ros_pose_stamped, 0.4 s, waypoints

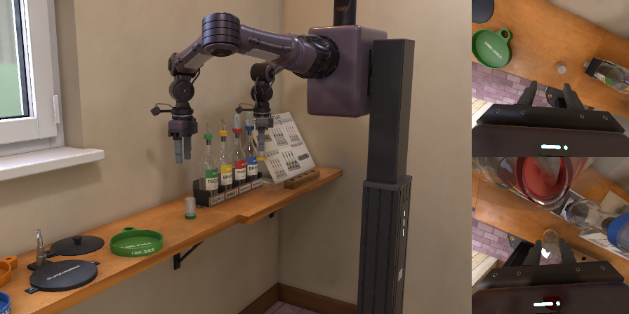R 397 -70 183, 0 0 -100, 53 -85 0, 35. L 424 368 212, 0 0 -100, 26 -97 0, 54. Base. Camera -502 1476 496, 54 -82 -19, -84 -55 0
right_pose: {position: {x: 0.3975, y: -0.0695, z: 0.1835}, orientation: {x: 0.961, y: 0.275, z: 0.001, w: 0.001}}
right_gripper: {position: 0.0350}
left_pose: {position: {x: 0.4242, y: 0.3683, z: 0.2116}, orientation: {x: 0.991, y: 0.132, z: 0.000, w: 0.002}}
left_gripper: {position: 0.0536}
base: {forward: 0.0000, left: 0.0000, turn_left: 0.000}

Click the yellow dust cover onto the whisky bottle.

right_pose: {position: {x: 0.4188, y: -0.0279, z: 0.2812}, orientation: {x: 0.962, y: 0.275, z: -0.001, w: 0.002}}
right_gripper: {position: 0.0000}
left_pose: {position: {x: 0.4244, y: 0.3680, z: 0.2119}, orientation: {x: 0.991, y: 0.132, z: 0.000, w: 0.002}}
base: {forward: 0.0001, left: 0.0000, turn_left: 0.000}
